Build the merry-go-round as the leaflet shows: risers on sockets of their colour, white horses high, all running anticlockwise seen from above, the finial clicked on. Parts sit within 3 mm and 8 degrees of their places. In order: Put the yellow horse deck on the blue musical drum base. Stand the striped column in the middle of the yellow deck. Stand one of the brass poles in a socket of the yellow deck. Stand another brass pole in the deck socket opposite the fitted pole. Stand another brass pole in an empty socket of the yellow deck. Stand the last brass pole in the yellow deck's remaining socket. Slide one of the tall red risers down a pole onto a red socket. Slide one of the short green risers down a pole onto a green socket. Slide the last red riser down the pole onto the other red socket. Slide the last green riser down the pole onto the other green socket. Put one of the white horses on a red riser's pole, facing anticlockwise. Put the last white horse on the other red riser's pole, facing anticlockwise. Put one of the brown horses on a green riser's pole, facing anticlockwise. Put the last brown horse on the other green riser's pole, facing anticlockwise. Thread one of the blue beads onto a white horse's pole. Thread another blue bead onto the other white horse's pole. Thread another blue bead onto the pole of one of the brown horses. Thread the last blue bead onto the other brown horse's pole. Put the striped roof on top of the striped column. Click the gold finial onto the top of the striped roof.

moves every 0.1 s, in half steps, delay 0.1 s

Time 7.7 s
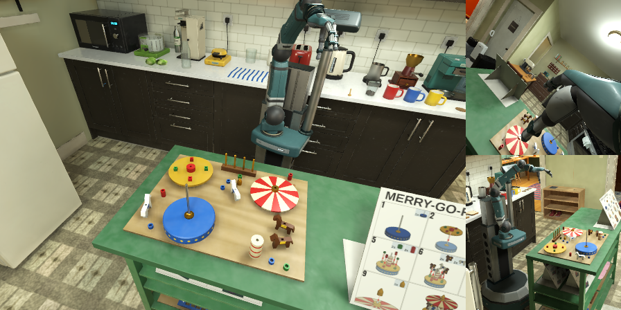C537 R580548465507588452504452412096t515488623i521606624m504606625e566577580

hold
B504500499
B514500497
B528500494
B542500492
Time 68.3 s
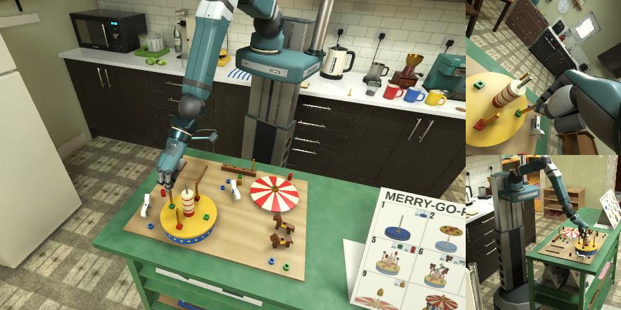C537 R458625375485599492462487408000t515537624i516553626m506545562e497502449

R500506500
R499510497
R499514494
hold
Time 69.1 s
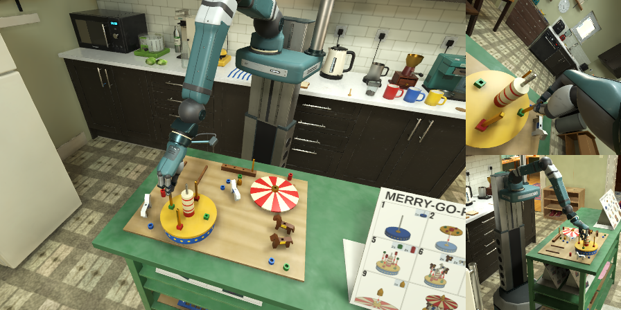C537 R458627374485599492462487408000t516537625i516553626m506545562e497505448

R501498498t501503499i501497499
R500494500t500499500i500501500
R500488500t500497500i500503500
R502472504t500495500i499505500
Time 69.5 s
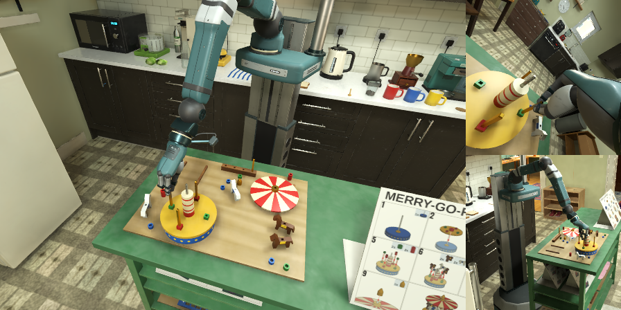C537 R458627374485599492462487408000t516536625i516555626m506545562e497504448

R510452507t500491500i499512499m500499505
R534438525498498499500t500494500i499509499m500499504
R560440546499498497500t499498500i499505500m500499508
R581458563501496496500m500500505
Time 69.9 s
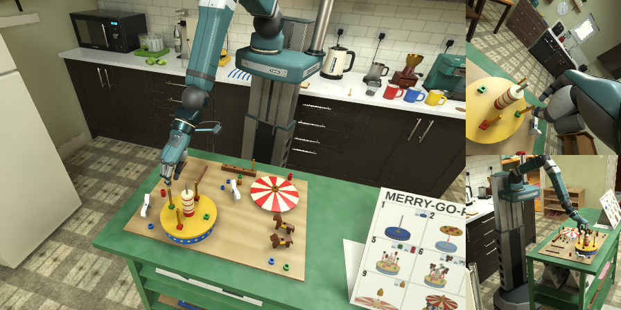C537 R463617377486599491463486408011t516528625i516564625m506544566e499496451

R589478568501496496500i500499500m500500504
R593492569502494494500t500501500m500500502
R593496569502494494500m500500502
R595500570500494493500m500500502
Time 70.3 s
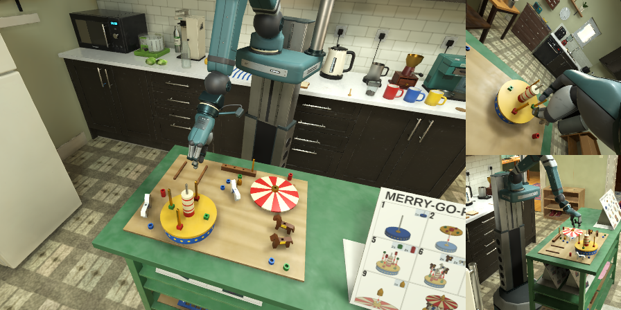C537 R481612391489599491466488407009t515530625i515564625m507544571e507484456

R594504572500494493500m500500502
R593510573502492494500m500500502
R591516572503492492500
R590522574503492492500
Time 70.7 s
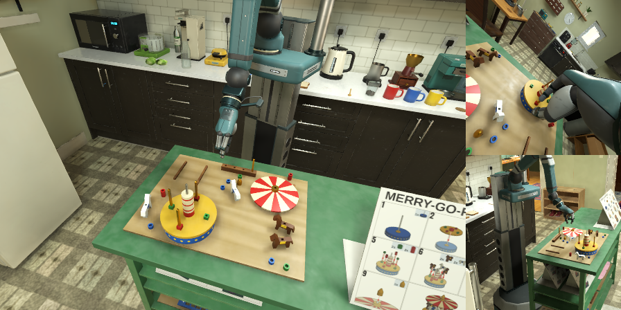C537 R499613406494599490470489405009t515530625i515564625m507544574e514478458

R588528573500490493500
R586536573502490494500
R580544567503492492500
R562560555503494492500
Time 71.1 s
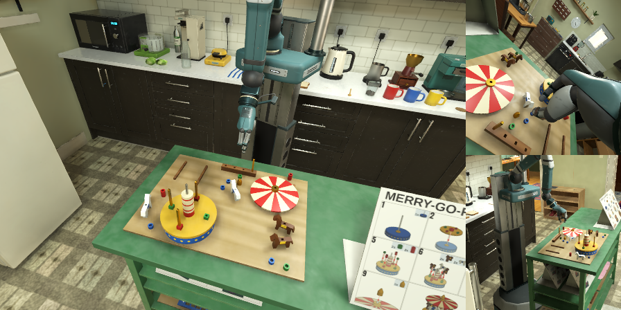C537 R517619421499600491476491403009t515530625i515564625m507544574e520480454

R543572539501498491500
R524552521
hold
hold
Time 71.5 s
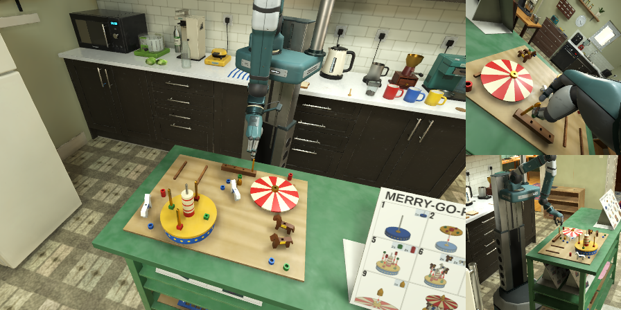C537 R524631428503600492477493403009t515530625i515564625m507544574e523493444

hold
R501520498
R502540497
R501542498
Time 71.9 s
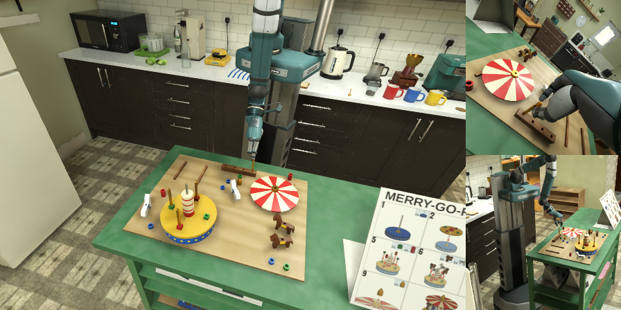C537 R525633428504600492477493403009t515530625i515564625m507544574e523495443

R501530498
R502516501
R500506500
hold
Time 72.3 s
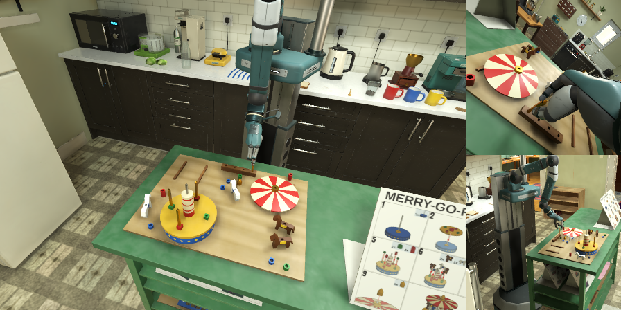C537 R525638428504600492477493403009t515530625i515564625m507544574e522502440

hold
Rt500505500i500495500
hold
Rt500505500
Rt500505500i501495500
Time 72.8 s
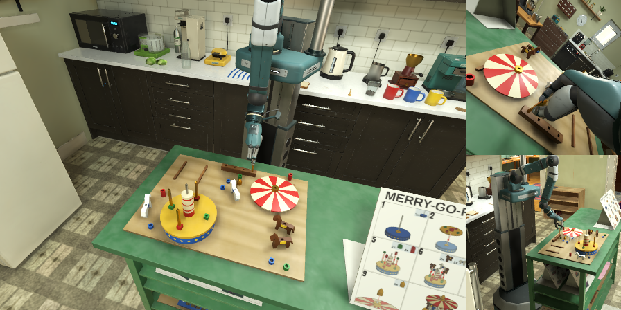C537 R525639428504600492477493403004t515533625i515560625m507544574e522503440

Rt500505500i501495500
Rt500505500i501495500
Rt500502500
Rt500504498i500496498
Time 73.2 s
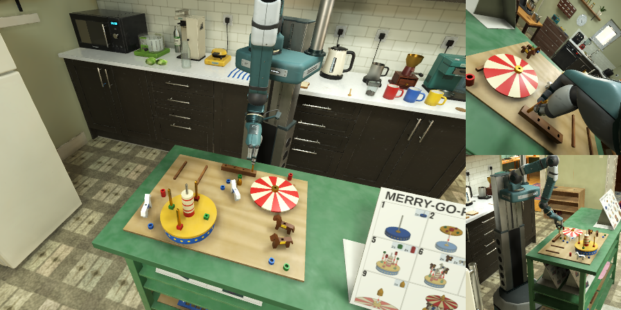C537 R525638428504600492477493403000t515538625i516556626m507544574e522503440

Rt501508497i501492497m500500497
Rt501511496i502490496
R500496500m500500497
R500474500m500500497
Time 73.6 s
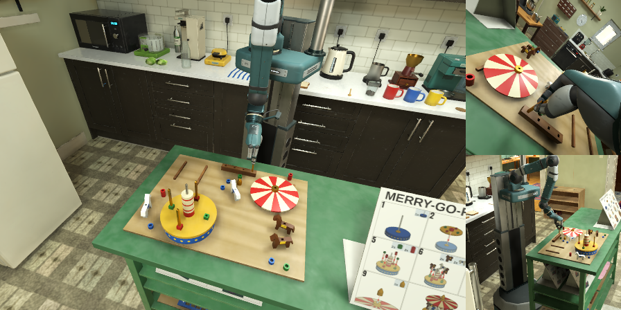C537 R525639428504600492477493403000t515538624i516555625m507544572e522503440

R498450496m500500497
R487430477500502500500m500500497
R475424456500506500500
R460430434500508500500m500500497
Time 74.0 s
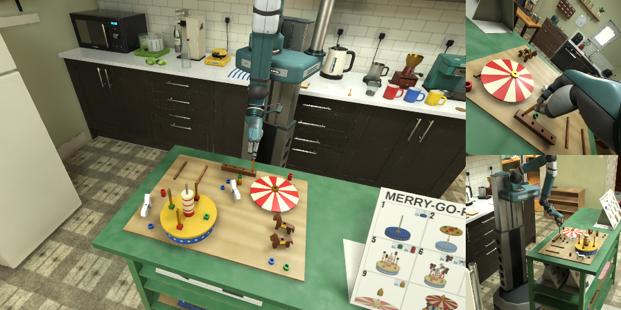C537 R524630426503600492476493403000t515539624i517555625m507544568e523493445

R454444422500508500500
R451452416500508500500
R448454413500508500500m500500497
R448456413500506500500
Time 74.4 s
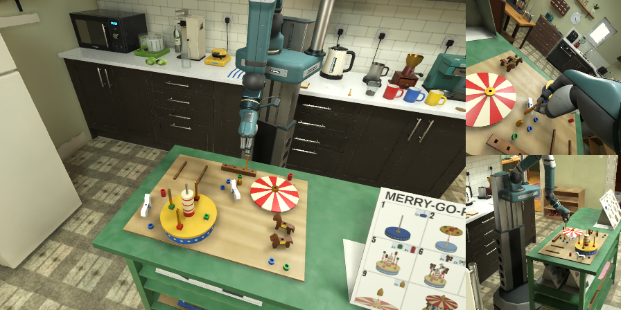C537 R516618411503600492471493405000t515539624i517555625m507544566e521480455

R445458414500506500500
R445462414499506502500t502510497m500501499
R443468413499506502500
R441476413499506502500
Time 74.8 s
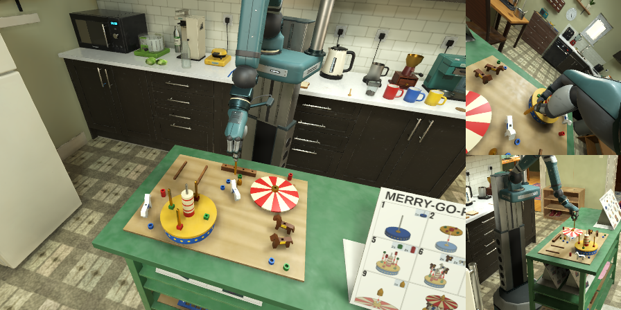C537 R505609393503600492467493406000t515539624i517555625m507544563e519477458

R438484414500508500500
R437498415497508501500
R439518419497506501500
R454544437
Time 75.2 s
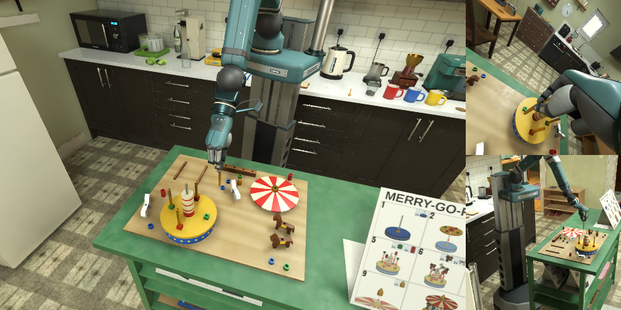C537 R493606375502600491462493408000t515539624i517555625m507545563e514483454

R469560457499502502500
R484546481
R493520495
hold
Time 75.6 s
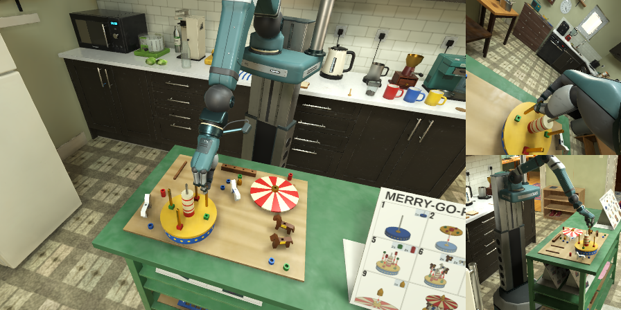C537 R486615365502600491460493408000t515539624i517555625m507545563e510494447

hold
R502524501
R503546502
R503546502502498501500
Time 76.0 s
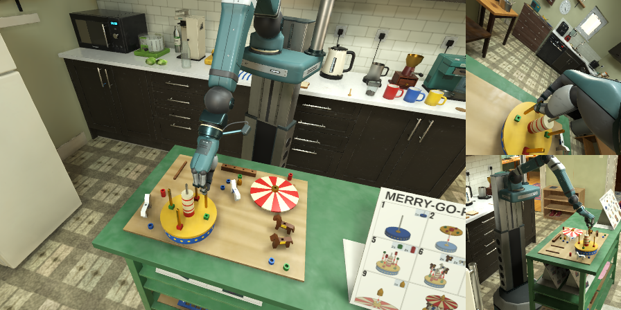C537 R486617365502600491461492408000t515539624i517555625m507545563e510496447

R502526501
R501512503500500500500
R499508502
R498506499
